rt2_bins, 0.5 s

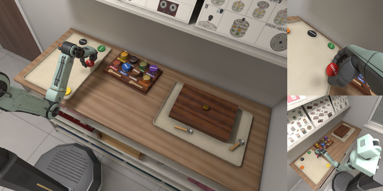R 627 -8 74, 3 0 -100, 99 -15 3, 53, tips 19 19 149, 31 90 150, 8 91 150, -13 50 70. Base. Camera -111 -641 1075, 53 17 -83, 38 -92 5

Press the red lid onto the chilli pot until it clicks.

0 175 48 140 128 118 128 171 128 128 128 128 128 128 128 128 128 128 128 128 128 128 128
